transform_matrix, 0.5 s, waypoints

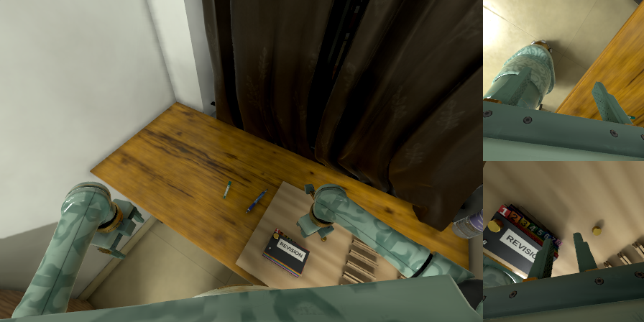R 310 -245 851, 0 0 -100, 37 -93 0, 30. L 312 289 932, 0 1 -100, 95 -31 -1, 91. Base. Camera 96 -6 1541, 60 -5 -80, -9 -100 0
right matrix: 0.930 0.367 0.001 0.310 0.367 -0.930 0.000 -0.245 0.001 0.000 -1.000 0.851; gripper: 0.030
left matrix: 0.308 0.951 -0.004 0.312 0.951 -0.308 0.005 0.289 0.004 -0.005 -1.000 0.932; gripper: 0.091
base: 0.000 0.000 0.000

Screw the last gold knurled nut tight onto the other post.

right matrix: 0.302 0.953 0.001 0.308 0.953 -0.302 0.001 -0.314 0.001 0.000 -1.000 0.850
left matrix: 0.308 0.951 -0.004 0.312 0.951 -0.308 0.006 0.289 0.004 -0.005 -1.000 0.932
